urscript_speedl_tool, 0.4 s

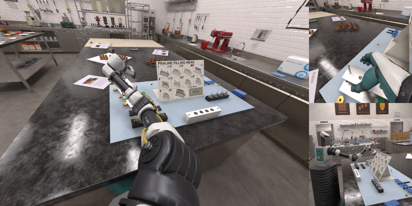R -196 355 754, -36 82 44, 79 1 62, 84, tips 15 -3 124, 21 96 125, 4 96 125, -13 97 121, -28 98 106. Base. Head -75 38. Camera 506, 5 63 78, 100 -7 0

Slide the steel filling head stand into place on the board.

speedl(in_tool([0.004, -0.001, 0.000, 0.00, 0.00, 0.00]), a=5)
rq_move(32)
set_thumb([0.000, 0.000, 0.000])
set_index([0.000, 0.000, 0.000])
set_middle([0.000, 0.000, 0.000])
set_ring([0.000, 0.000, 0.000])
set_little([0.000, 0.000, 0.000])
set_base([0.000, 0.000, 0.000])
set_head([0.00, 0.00])
